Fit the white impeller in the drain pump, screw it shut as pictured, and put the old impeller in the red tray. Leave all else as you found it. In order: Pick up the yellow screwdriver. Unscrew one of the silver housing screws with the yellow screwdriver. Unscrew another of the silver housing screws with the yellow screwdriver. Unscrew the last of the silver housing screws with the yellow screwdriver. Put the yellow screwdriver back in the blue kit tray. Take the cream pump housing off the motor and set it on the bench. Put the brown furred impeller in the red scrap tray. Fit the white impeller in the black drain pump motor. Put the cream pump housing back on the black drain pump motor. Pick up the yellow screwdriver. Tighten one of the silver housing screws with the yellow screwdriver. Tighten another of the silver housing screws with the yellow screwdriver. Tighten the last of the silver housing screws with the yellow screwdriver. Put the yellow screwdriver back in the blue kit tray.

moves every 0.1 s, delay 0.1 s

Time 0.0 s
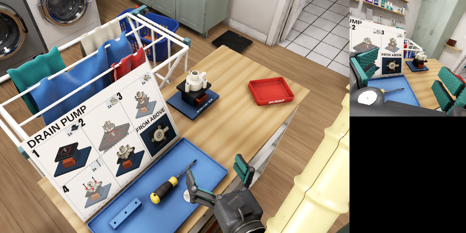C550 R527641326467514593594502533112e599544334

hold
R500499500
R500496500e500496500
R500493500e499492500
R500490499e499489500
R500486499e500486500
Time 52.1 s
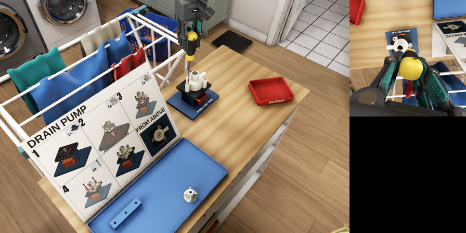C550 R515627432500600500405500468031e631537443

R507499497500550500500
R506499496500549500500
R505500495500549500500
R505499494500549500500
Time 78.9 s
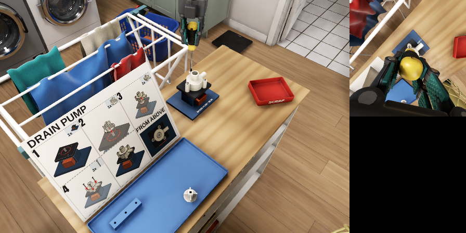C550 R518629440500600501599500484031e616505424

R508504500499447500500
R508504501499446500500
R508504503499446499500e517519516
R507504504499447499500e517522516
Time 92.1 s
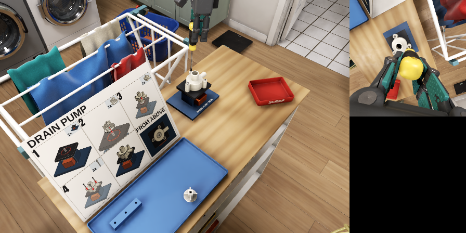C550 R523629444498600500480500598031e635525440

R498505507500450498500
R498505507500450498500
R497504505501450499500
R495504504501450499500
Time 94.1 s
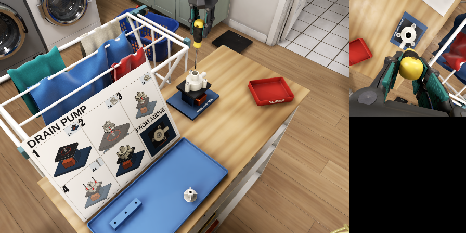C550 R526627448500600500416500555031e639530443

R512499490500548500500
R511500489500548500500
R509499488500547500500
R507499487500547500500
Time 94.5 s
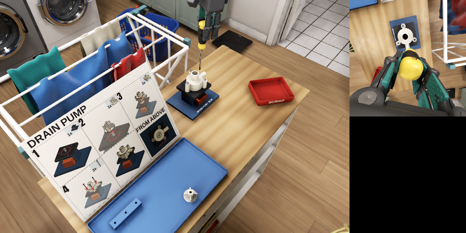C550 R531627444500600500475500597031e643525442

R506500485500547500500
R504500486500547501500
R502500485500547500500
R499500486500547500500e488477488
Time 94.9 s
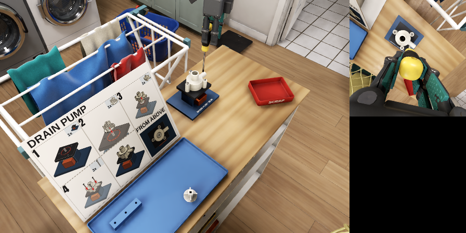C550 R534627438500600500546500589031e643519440

R498500487500548500500e485476486
R496499487500549500500e485479487
R495500488500550500500e483481486
R494501491500551500500
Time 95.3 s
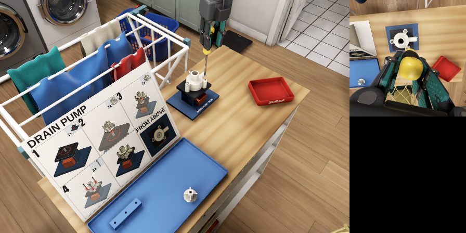C550 R533627432500600500594500534031e637509434

R493501494500552500500
R492500496500554500500
R492500499500555500500
R494500501501553500500
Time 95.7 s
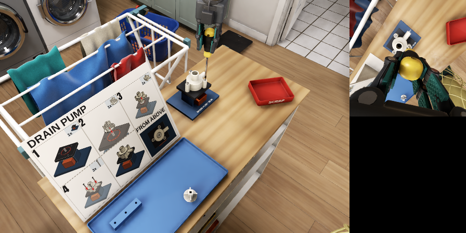C550 R530628430500600500589500455031e629501427

R497500502501534500500
R499499501500512500500
R500499500
hold
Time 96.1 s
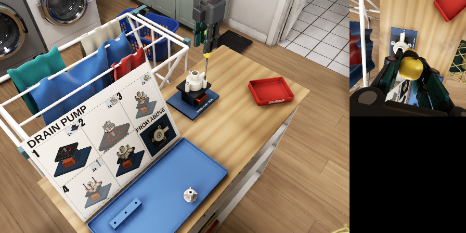C550 R528628431500600500563500423031e623497422

R500500499
R500504499501500500500
R501509499
R501507498500494500500
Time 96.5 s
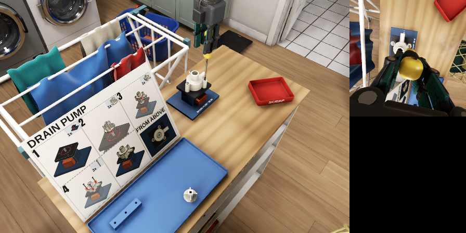C550 R528630431500600501564500423031e622497422

R502505498499487500500
R503505498499475500500
R504505497499462500500
R506505496499453500500
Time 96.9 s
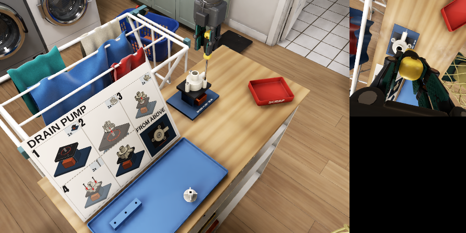C550 R529630430500600501583500444031e624499424

R507504497499448500500
R507504499498445500500
R507504500498444499500
R508504501498446500500
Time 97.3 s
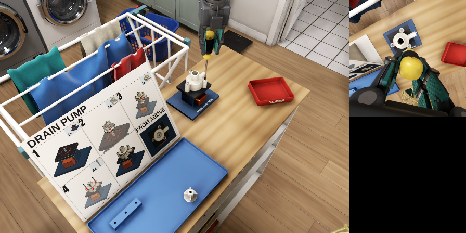C550 R532630429500600501598500520031e632506431

R508504502499447500500
R507504503499447499500
R505504505499448498500e515526515
R504504506499450498500
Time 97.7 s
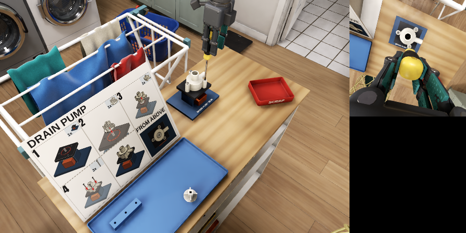C550 R535630430499600501553499585031e640513437

R504504507499450499500
R503505507499450499500
R501505507500450499500
R499505507500449498500
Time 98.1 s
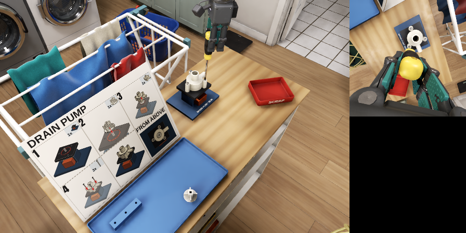C550 R536630433499600500481500598031e646522441

R498505506501449498500
R497505506501450499500
R496505505501450499500
R495505504501450499500
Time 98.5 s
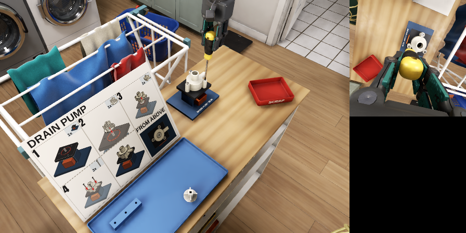C550 R535630436499600499418500557031e647527443

R494505503501450499500
R494505502501450499500
R494505501501449499500
R494505500501449500500
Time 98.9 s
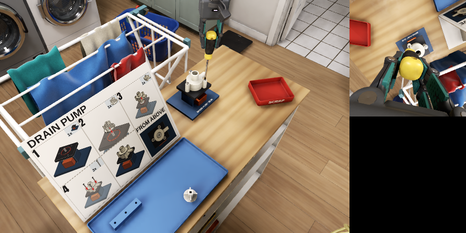C550 R532630437500600499401500485031e645531444

R494505498501448500500
R494504497501448500500
R494502496501447500500
R496499496501455500500e499509502
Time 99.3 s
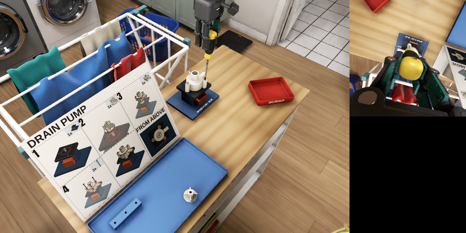C550 R529630435500600500441500419031e643534445

R498496498501476500500e501504501
R500493501501501501500
R503494503501528501500
R505498503500545500500
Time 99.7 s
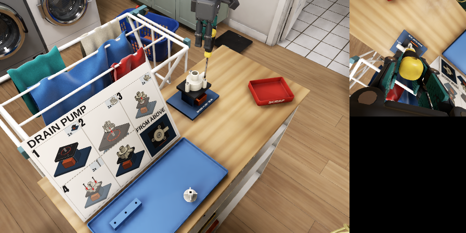C550 R528628435500600500459500409031e643535445

R505500503500551500500
R505499503500552500500
R507500502500551500500
R507499500500550500500
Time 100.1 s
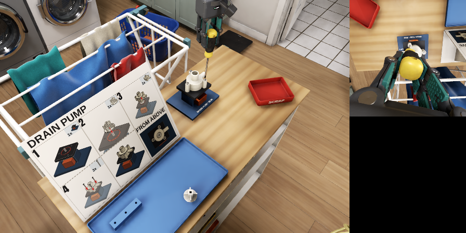C550 R531628437500600500407500464031e644532444

R507499498500550500500
R507499497500549500500
R506499496500549501500
R505499495500549501500
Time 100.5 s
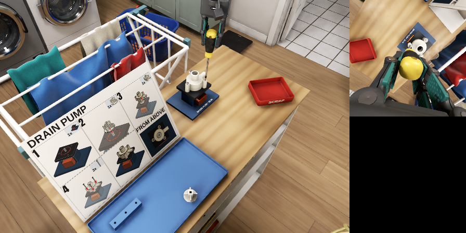C550 R534628436500600500408500538031e646528443

R504500494500550500500
R503500493499550500500
R502500492500549500500
R501499492500549500500
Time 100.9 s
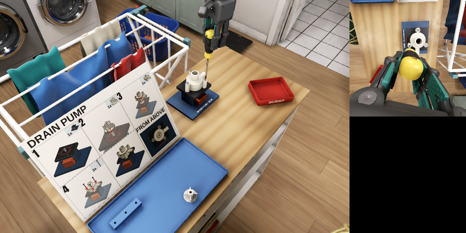C550 R536628434500600499460501592031e647523442

R499499492500549500500
R498499493500550500500
R496499493500550500500
R496499493500550500500e485479488
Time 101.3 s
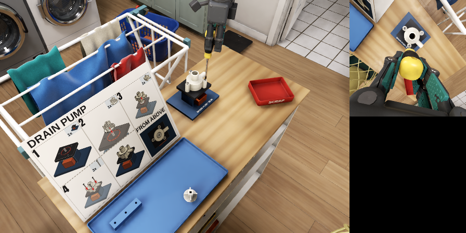C550 R535628431500600500535500594031e644518439

R495499495500550501500
R494499495500551501500
R493499496500553500500
R493500499500554500500
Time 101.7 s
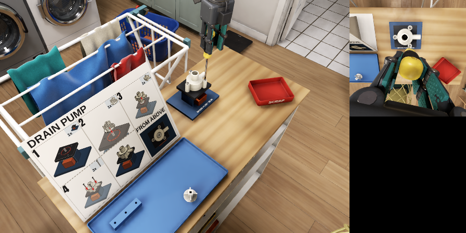C550 R533628429499600500591501542031e638509434

R492499500500554500500
R492499501500553500500
R495499501501537500500
R498499501501515500500
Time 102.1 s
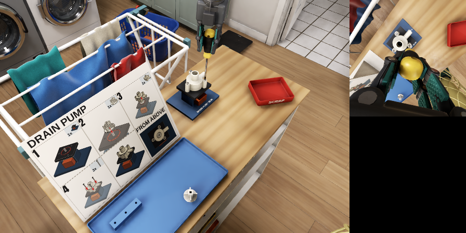C550 R530628429500600500593500464031e629502428

R500499500
hold
R500500500500500500500
R500500500
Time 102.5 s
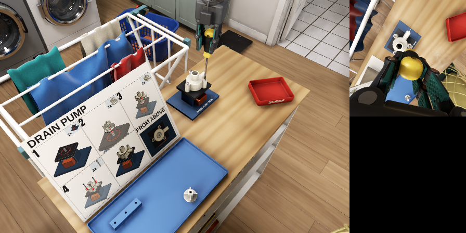C550 R530628430500600500591501458031e628500426

R501501500
R501504500
R501507500
R500506499500496500500
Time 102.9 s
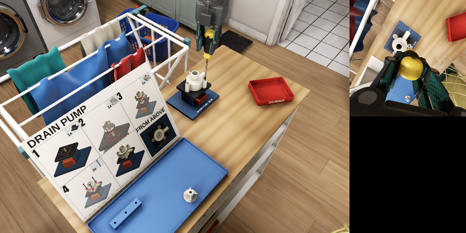C550 R530630430500600500591500458031e628501427

R501505499500489500500
R503505499500477500500
R505504499499464500500
R506504499499455500500
